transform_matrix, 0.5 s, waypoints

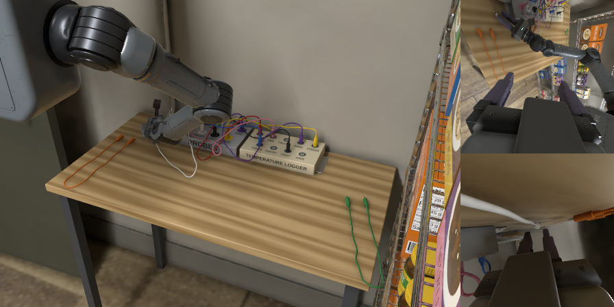R 544 -3 34, 69 52 -50, -60 80 0, 24. L 351 144 372, 3 -73 -68, -32 -65 69, 94. Base. Camera -647 -811 844, 77 33 -54, 39 -92 0
right matrix: -0.396 -0.601 0.694 0.544 -0.302 0.800 0.519 -0.003 -0.867 -0.004 -0.498 0.034; gripper: 0.024
left matrix: 0.947 -0.321 0.027 0.351 -0.201 -0.653 -0.731 0.144 0.252 0.686 -0.682 0.372; gripper: 0.094
base: 0.000 0.000 0.000

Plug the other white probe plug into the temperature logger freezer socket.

right matrix: -0.391 -0.621 0.679 0.544 -0.305 0.784 0.541 -0.001 -0.868 0.005 -0.496 0.017; gripper: 0.000
left matrix: 0.947 -0.321 0.026 0.350 -0.201 -0.653 -0.730 0.145 0.252 0.686 -0.683 0.373
